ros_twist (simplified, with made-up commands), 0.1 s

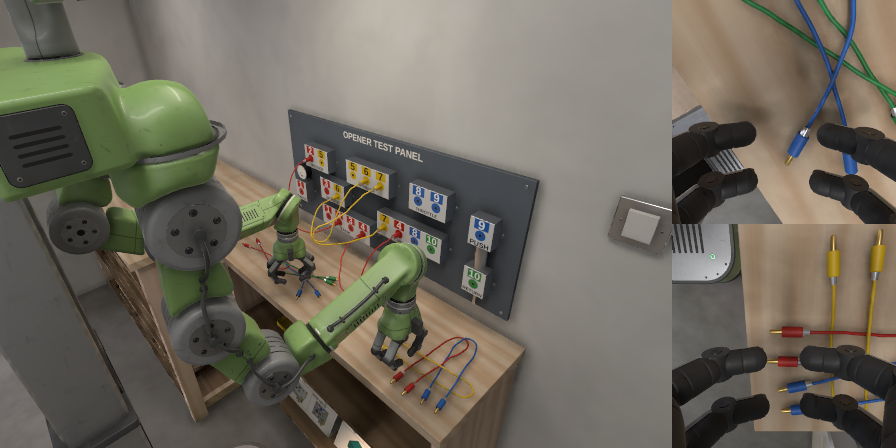R 422 -262 88, -1 0 -100, 100 3 -1, 20, tips 19 -18 130, 18 18 130, -18 18 130, -18 -18 130. L 438 170 51, 0 4 -100, 87 -49 -2, 38, tips 19 28 131, 18 -26 131, -18 -26 131, -18 26 131. Base. Camera -57 -666 805, 54 67 -51, 76 -65 -6

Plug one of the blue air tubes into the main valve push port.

right_twist: {linear: {x: 0.000, y: 0.000, z: 0.000}, angular: {x: 0.00, y: 0.00, z: 0.00}}
right_gripper: {position: 0.020}
right_thumb: {thumb_x: 0.000, thumb_y: 0.000, thumb_z: 0.000}
right_index: {index_x: 0.000, index_y: 0.000, index_z: 0.000}
right_middle: {middle_x: 0.000, middle_y: 0.000, middle_z: 0.000}
right_ring: {ring_x: 0.000, ring_y: 0.000, ring_z: 0.000}
left_twist: {linear: {x: 0.000, y: 0.000, z: 0.000}, angular: {x: 0.00, y: 0.00, z: 0.00}}
left_gripper: {position: 0.031}
left_thumb: {thumb_x: 0.000, thumb_y: -0.034, thumb_z: 0.003}
left_index: {index_x: 0.000, index_y: 0.032, index_z: -0.003}
left_middle: {middle_x: 0.000, middle_y: 0.032, middle_z: -0.003}
left_ring: {ring_x: 0.000, ring_y: -0.029, ring_z: -0.002}
cmd_vel: {linear: {x: 0.000, y: 0.000}, angular: {z: 0.00}}
